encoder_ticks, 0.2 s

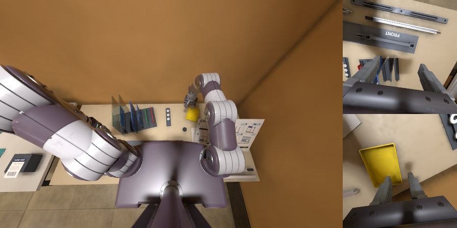R joints -4 66 19 68 0 28 26, 522 -152 819, 0 0 -100, 37 93 0, 40. L joints 54 -6 38 120 -3 30 -50, 204 394 1050, -4 -1 -100, -2 100 -1, 94. Torso joints 798. Base. Head 0 62. Camera 7 1 1655, 47 0 -88, 0 -100 0
1997,2797,2260,2819,2046,2365,2346,40,2658,1982,2475,3413,2010,2390,1482,94,798,0,0,2048,2047,2752

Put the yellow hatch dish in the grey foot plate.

1996,2819,2258,2802,2046,2362,2348,40,2658,1982,2475,3413,2010,2390,1483,94,798,0,0,2048,2049,2752
